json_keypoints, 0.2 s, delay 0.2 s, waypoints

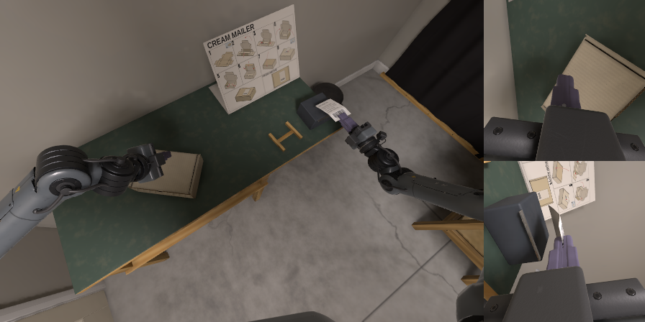R 594 -447 135, 93 35 -4, 4 1 100, 0. L 495 196 201, 55 -24 -80, -83 -13 -54, 0. Base. Head -8 68. Camera 216 -8 766, 37 -5 -93, -14 -99 0
{"right": {"points": [481.9, -489.9, 139.6, 593.6, -447.5, 124.9, 594.4, -447.3, 145.2]}, "left": {"points": [429.4, 225.1, 296.5, 487.1, 195.0, 195.2, 503.8, 197.6, 205.9]}, "base": [0.0, 0.0, 0.000], "head": [-0.140, 1.187]}

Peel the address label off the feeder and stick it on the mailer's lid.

{"right": {"points": [481.8, -489.5, 139.8, 593.7, -447.7, 125.0, 594.5, -447.5, 145.1]}, "left": {"points": [429.3, 224.9, 296.4, 487.0, 194.8, 195.1, 503.7, 197.4, 205.8]}, "base": [-3.8, 9.1, -0.012], "head": [-0.130, 1.187]}
